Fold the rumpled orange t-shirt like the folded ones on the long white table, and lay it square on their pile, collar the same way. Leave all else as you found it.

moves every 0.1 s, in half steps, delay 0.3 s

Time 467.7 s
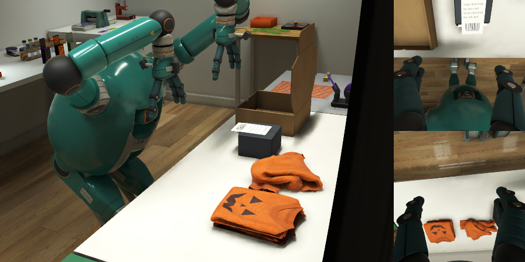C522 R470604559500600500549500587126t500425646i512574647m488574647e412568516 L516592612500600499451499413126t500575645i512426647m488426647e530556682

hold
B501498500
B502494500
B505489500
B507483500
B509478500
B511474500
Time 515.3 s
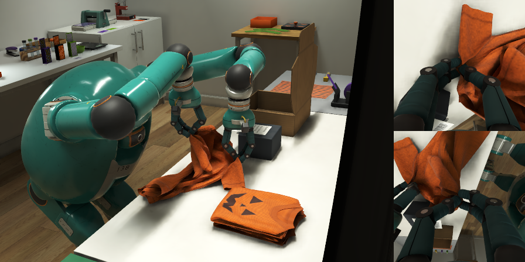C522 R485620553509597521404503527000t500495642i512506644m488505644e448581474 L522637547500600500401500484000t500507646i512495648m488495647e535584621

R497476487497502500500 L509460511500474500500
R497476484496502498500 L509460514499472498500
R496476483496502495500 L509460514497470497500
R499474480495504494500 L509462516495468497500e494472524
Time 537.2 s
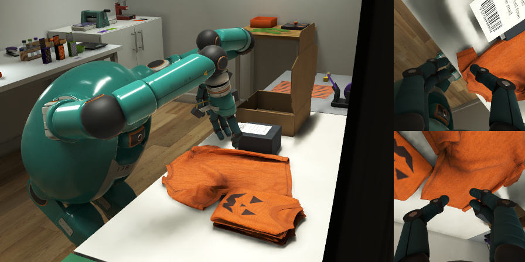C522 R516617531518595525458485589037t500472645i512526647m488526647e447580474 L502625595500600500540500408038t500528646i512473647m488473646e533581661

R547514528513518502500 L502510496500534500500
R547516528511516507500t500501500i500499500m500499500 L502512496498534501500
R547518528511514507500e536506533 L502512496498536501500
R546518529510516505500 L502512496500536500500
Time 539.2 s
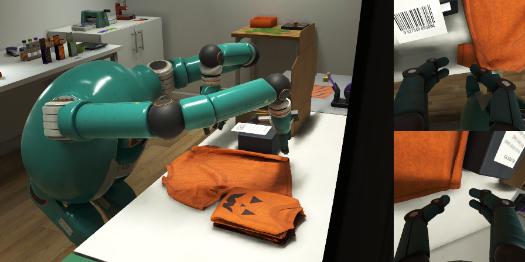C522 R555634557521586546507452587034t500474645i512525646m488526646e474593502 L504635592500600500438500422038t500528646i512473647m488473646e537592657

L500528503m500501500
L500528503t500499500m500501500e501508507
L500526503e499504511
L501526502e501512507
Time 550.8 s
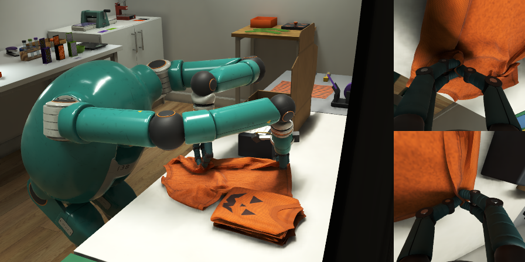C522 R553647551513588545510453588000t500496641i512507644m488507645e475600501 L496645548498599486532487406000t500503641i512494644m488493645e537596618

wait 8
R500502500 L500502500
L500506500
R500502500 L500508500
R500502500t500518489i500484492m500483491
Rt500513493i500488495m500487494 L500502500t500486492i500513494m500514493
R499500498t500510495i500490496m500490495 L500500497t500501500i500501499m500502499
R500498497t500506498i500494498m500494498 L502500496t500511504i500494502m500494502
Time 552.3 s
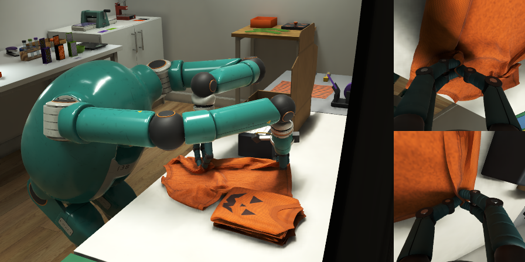C522 R553647551513588545510453588000t500496641i512507644m488507645e475600501 L496646548498599486532487406000t500503641i512494644m488493645e537596618

R500498494t500496501i500503500m500502500 L503500495t500513504i500491502m500492502
R499496496t500488504i500509502m500508502 L502500493t500515504i500489503m500489502
R498496494t500488504 L502498493t500507501i500494501m500494500
R499494493t500487503i500510502m500510502 L502498493t500506500i500494500m500494500
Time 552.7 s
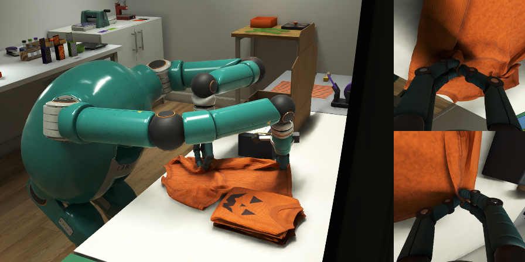C522 R553647551513588545509453588000t500495642i512508645m488508645e475600501 L497646547498599486532487406006t500512644i512489646m488489646e537596618

R499494493t500494501i500505501m500505501 L502498493t500503500
R499494493t500494500i500507500m500507500 L503496495t500505500i500494500m500494500
R499492493t500498500i500503500m500503500 L502494496i500496500m500496500
R501486492t500496500i500504500m500505500 L502488496t500503500i500497500m500497500e496484495
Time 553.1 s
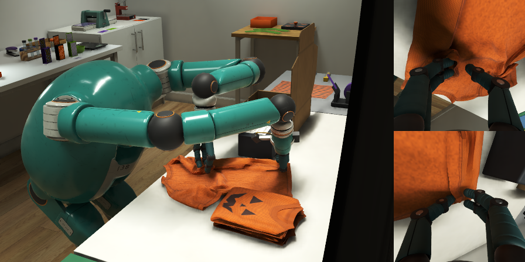C522 R553646549513588545510453588020t500480646i512518647m488517647e474600500 L497646545498599486532488406023t500521646i512481646m488481647e537596617

R501480492i500503500e496482498 L500480497t500502500i500498500m500498500
R501470492t500497500i500503500 L500468497m500498500
R499462490t500497500i500503500m500503500 L500458497t500502500i500498500m500498500
R497464490 L500458497t500501500
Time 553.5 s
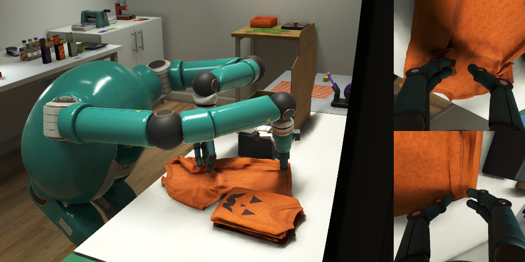C522 R553643547513588545510453588029t500476646i512522647m488522647e474598500 L497643544498599486532488406031t500525646i512477647m488477647e536594616

R495466488 L502460499
R494470490494504502500 L503466500500504497500
R490474488491510505500 L504472502502510496500
R483476486490512506500 L505474506502512496500
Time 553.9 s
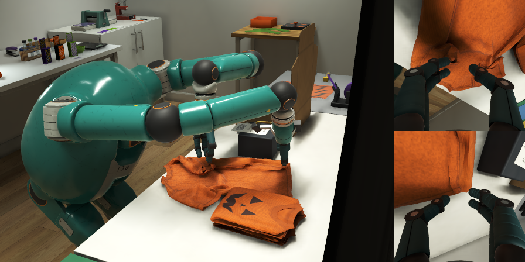C522 R552635545513588545509453588034t500474646i512525647m488525647e473594499 L497634544498599486532487406034t500526646i512475647m488475647e535589616

R477478482490510506500 L506476508500510494500
R473478481490510506500 L509476511500510494500
R469478482490510506500 L512476514499512496500
R462478480490510506500e474468475 L514478517499512496500
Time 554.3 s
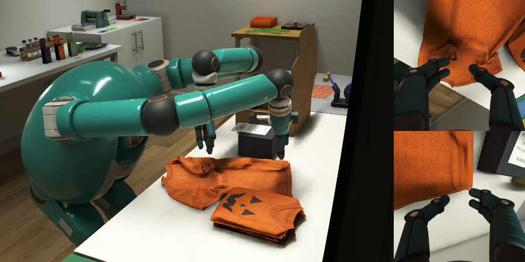C522 R549630542513592537518461590034t500474646i512525647m488525647e471589498 L499628545501599487524487404034t500526646i512475647m488475647e535586616

R457480476491512505500 L515478521500510494500
R452480475491512505500 L515478524500510494500
R448480473490510506500 L519480526502512496500
R446482473490510506500 L522482529502512496500
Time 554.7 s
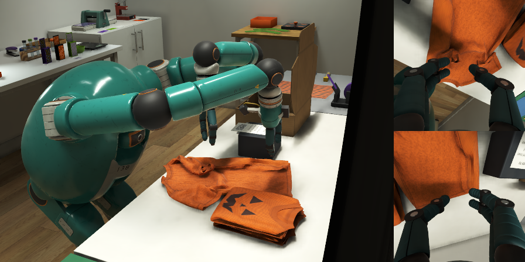C522 R541625537512595529527469591034t500474646i512525647m488525647e465582492 L502623549503599486515486402034t500526646i512475647m488475647e535583620

R441484471491510508500 L523482530500510494500
R435484469491510508500 L521484532500510494500
R430484467490510506500e450474466 L524486535500512494500
R426486465490510506500e446474467 L527488538502512496500
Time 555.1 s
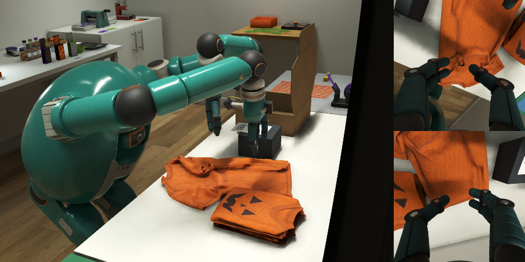C522 R528621530510597521536477590034t500474646i512525647m488525647e457578484 L506619555506599486506486401034t500526646i512475647m488475647e536582627

R423488465491510508500e443480467 L526488541502510496500
R419492463491510508500 L528490542500510494500
R423490465490510506500 L528492539500510494500
R452494478 L518496524
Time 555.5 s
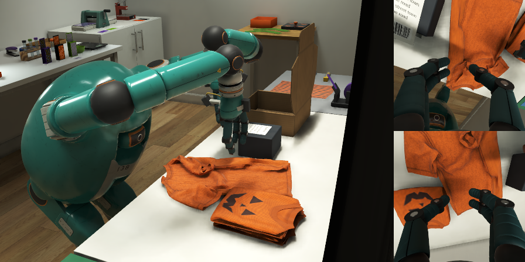C522 R512618522507599513544486589034t500474646i512525647m488525647e445573476 L512616564508599486497486401034t500526646i512475647m488475647e537582636

hold
R500502500
hold
R500500500
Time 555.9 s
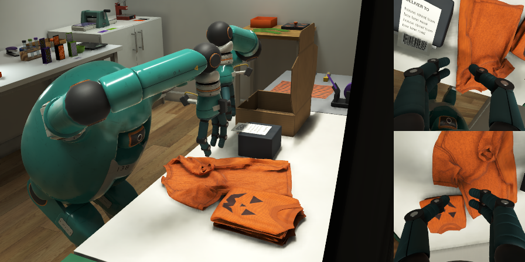C522 R501617517505600508548491587034t500474646i512525647m488525647e437572471 L516615569510598486492486401034t500526646i512475647m488475647e537582643

L500500500500502500500 B500496500
B501489500
B502481500
B503475500
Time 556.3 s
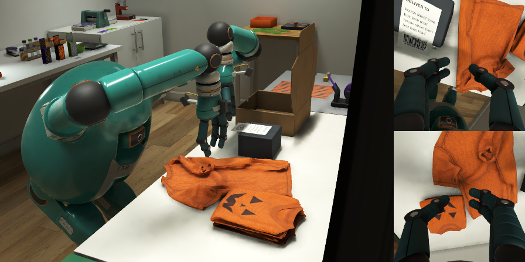C522 R501617517504600508548491587034t500474646i512525647m488525647e437572471 L516615569510598486492487401034t500526646i512475647m488475647e536582642

B503471500
B503469500
B503470500
B503473500
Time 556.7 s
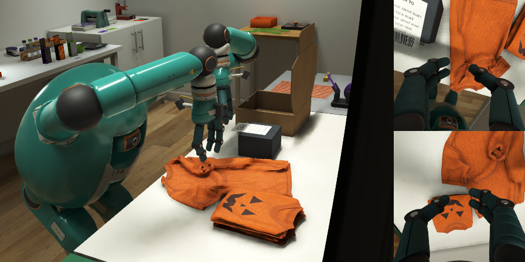C522 R497617507504600508548491587034t500474646i512525647m488525647e433572462 L512615559510598486491487401034t500526646i512475647m488475647e532582633

B502478500
B501484500
L500500503 B501492500
hold
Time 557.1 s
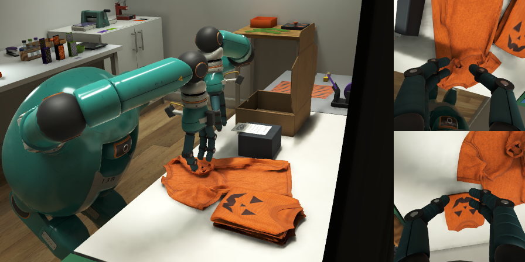C522 R492617496504600508548491587034t500474646i512525647m488525647e428572450 L507615548510598486491487401034t500526646i512475647m488475647e528582621

hold
hold
hold
hold
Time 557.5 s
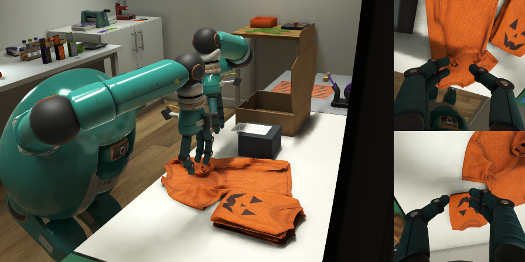C522 R491617494504600508548491587034t500474646i512525647m488525647e427572449 L506615546510598486492487401034t500526646i512475647m488475647e527582619

hold
R500500500 L497504503500498500500
R496500495 L482526510497492503500
R494500492500502500500 L466550518492484506500
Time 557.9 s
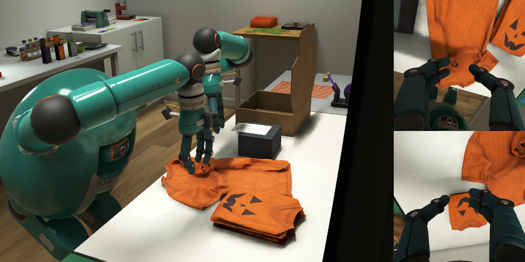C522 R491617494504600508548491587034t500474646i512525647m488525647e427572449 L506615546510598486491487401034t500526646i512475647m488475647e527582619

R492500494500504500500 L460558521490480506500
R492500494 L463556518491480508500
R492500491500502500500 L469552516491478508500
R492500491500502500500t500501500 L475548513491478508500
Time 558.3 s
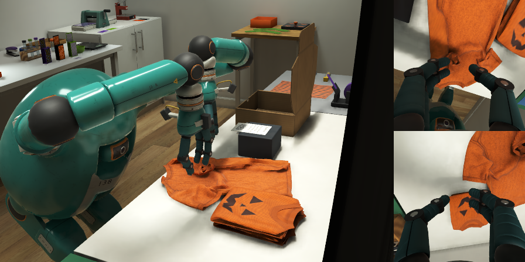C522 R490617493504600508550491586034t500474646i512525647m488525647e426572448 L500624549509598482502482402034t500526646i512475647m488475647e527586624

R492500494500502500500 L482542510492480506500
R494500492501504502500 L488536505492482506500
R494500492 L494532502495488504500
R495500494500502500500 L498530501
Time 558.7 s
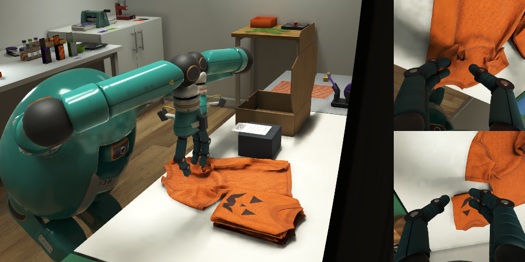C522 R488617491505600508551491586034t500474646i512525647m488525647e424572447 L494634552507597477519476405034t500526646i512475647m488475647e528591628

R493500495500502500500 L499526498e501506502
R493500495500502500500 L500524497
R495500494500504500500 L502518499
R495500494 L502512499
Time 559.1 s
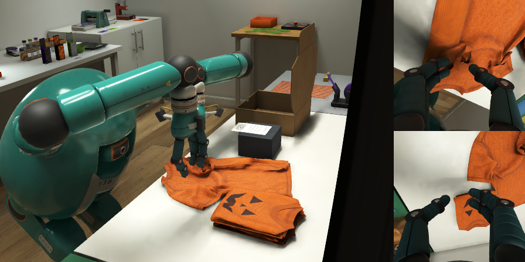C522 R487617490504600508553491584034t500474646i512525647m488525647e422573446 L493641552507597475525474407034t500526646i512475647m488475647e528594630

R495500494498502501500 L502506493
R496500495498502501500i500499500m500499500 L502504487
R497500497500502500500 L506502482
R496500495500502500500 L508502475
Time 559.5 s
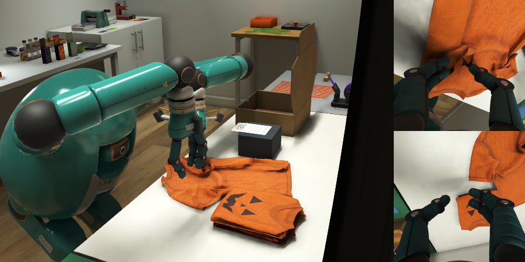C522 R486617488504600508555491583034t500474646i512525647m488525647e421573445 L493644551507597475525474407034t500526646i512475647m488475647e528595629

R496500495500504500500 L510500471
R497500497 L508500469
R497500497500502500500 L507502471
R497500497501502502500 L507502471
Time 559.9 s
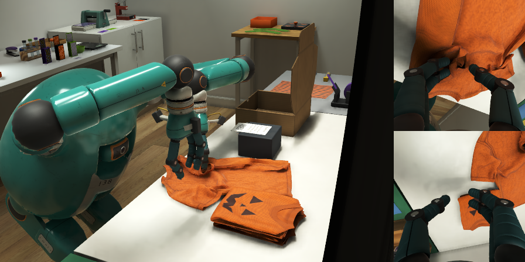C522 R485617488504600507556492582033t500474646i512524647m488524647e420573445 L495645546507597475525474407034t500526646i512475647m488475647e529596624

R497500497501504502500 L508500472
L506502474
R497500500500502500500 L505502472
R499500498500502500500 L505502472
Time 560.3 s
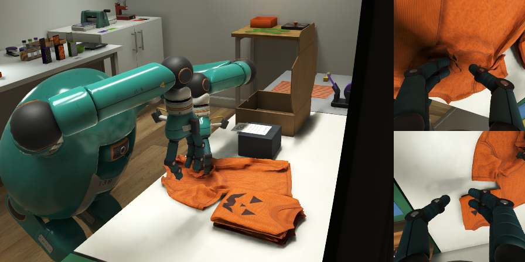C522 R484617487504600508558491581033t500474646i512524647m488524647e419573444 L497645540507597475525474407034t500526646i512475647m488475647e530597618

R499500498500502500500 L506502474
R500500500500502500500 L508502475
R500500500500502500500 L508500478
L509498479
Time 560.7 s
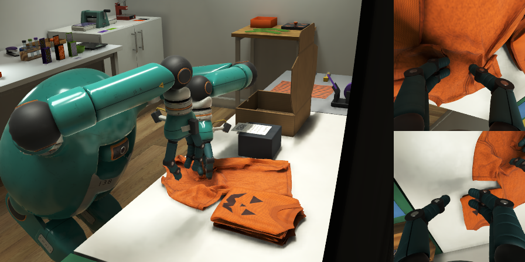C522 R484617487504600508560491580033t500474646i512524647m488524647e419573444 L498645534507597475525475406034t500526646i512475647m488475647e530598613

L509492482
L510484487
L511474488
L511468488
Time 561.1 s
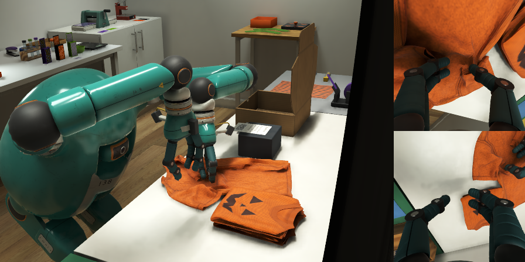C522 R484617487504600508560491579033t500474646i512524647m488524647e419573444 L500645529507597475525475407034t500526646i512475647m488475647e530599609

L511470488
L514478488
R501502502500502500500 L521486488501496502500
R501502504498502501500 L525492487505492503500
